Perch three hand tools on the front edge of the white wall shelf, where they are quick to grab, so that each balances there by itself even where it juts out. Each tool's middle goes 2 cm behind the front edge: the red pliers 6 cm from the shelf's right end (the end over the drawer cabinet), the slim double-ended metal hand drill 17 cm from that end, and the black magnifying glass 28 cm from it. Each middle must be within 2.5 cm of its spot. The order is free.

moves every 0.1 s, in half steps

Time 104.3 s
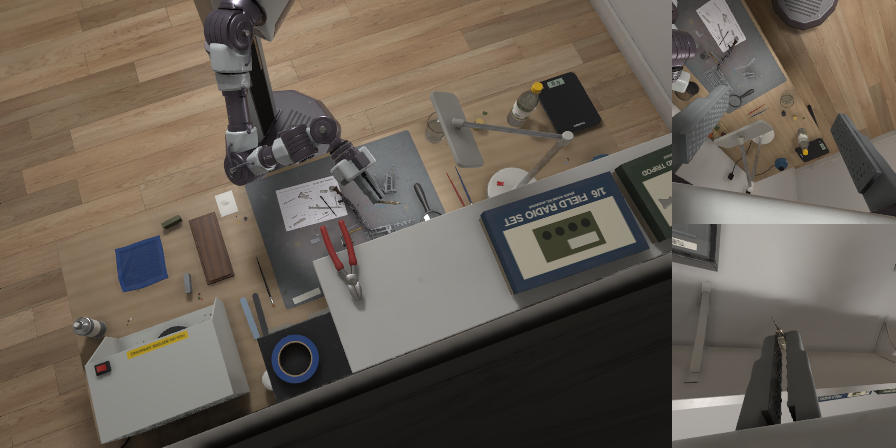C574 R531802351559523423566541563007e437835393 L515724461500600500542500591104e495697526

R507384481501524485500e600464488
R505382481505522487500e604452490
R501384475508520490500e602440491
R502390473514518492500e602430495
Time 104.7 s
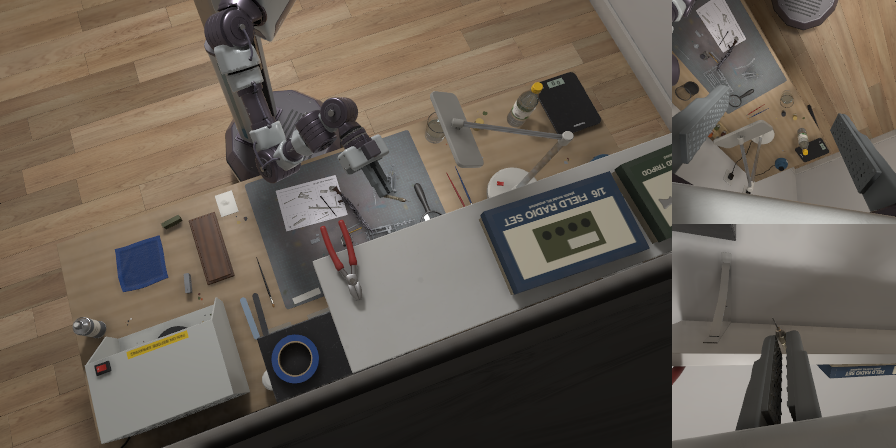C574 R532778345548524416578532554007e460827393 L515724461500600500542500591104e495697526

R498392465517518494500e597410491
R499404457524516498500
R497414450530514500500
R496434447533512502500
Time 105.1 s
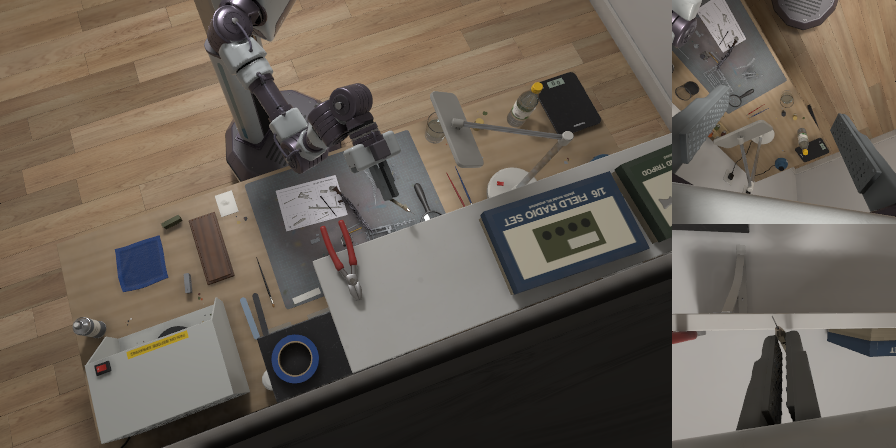C574 R532760335539540417584521550007e480807392 L515724461500600500542500591104e495697526

R494452447535510504500
R494472453536508507500
R493486457536506507500
R493498461536506507500
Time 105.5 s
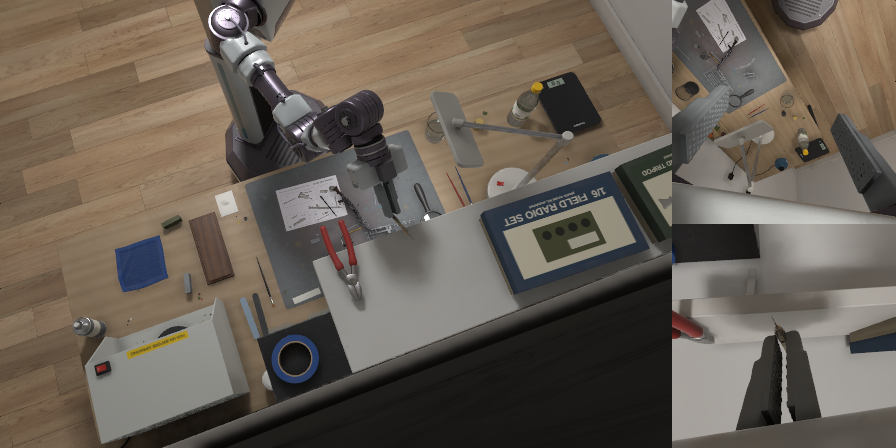C574 R531755324532563429586512550007e485784390 L515724460500600500542500591104e495697526

R491506467536504507500
R490516475534504506500
R490522481531504507500
R492524486528504506500
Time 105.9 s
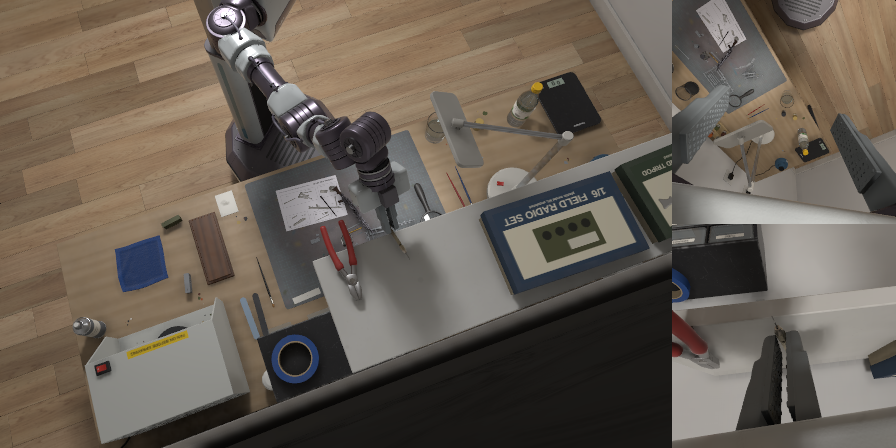C574 R530758319526581447587504549007e483767389 L515724460500600500542500591104e495697526

R493522491522502504500
R495518496516502504500
R496512500512502502500
R497504503
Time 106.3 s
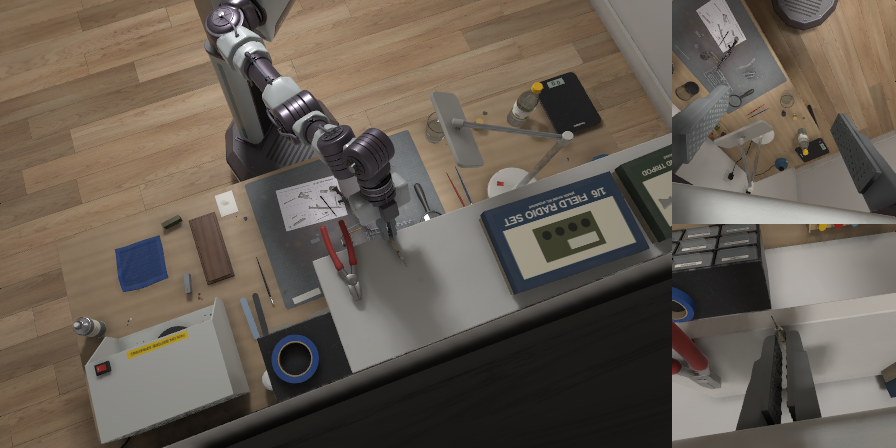C574 R529762317524587456588500548007e480758389 L515724460500600500542500591104e495697526

hold
hold
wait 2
R495500507
hold
